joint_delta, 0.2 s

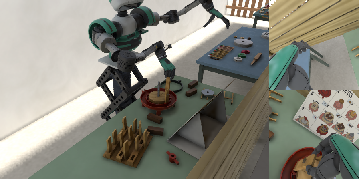R joints 79 22 -95 119 42 -97 106, 374 26 954, -7 2 -100, 98 -16 -7, 14, tips 16 26 124, 15 65 125, 7 45 62, -10 43 56, -22 42 50. L joints 55 75 -22 101 64 -92 32, 485 457 1193, -1 0 -100, -94 -34 1, 96, tips 15 32 111, 21 -125 111, 4 -125 113, -12 -126 108, -30 -122 88. Torso joints 324. Base. Camera 1064 -1177 1695, -54 66 -52, 78 62 -3

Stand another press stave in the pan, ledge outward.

R496509497502500509493486t502521493i503481493m500500501r500500500l500500500 Lt500500500i500500500m500500499r500499500l500500500 B500500500
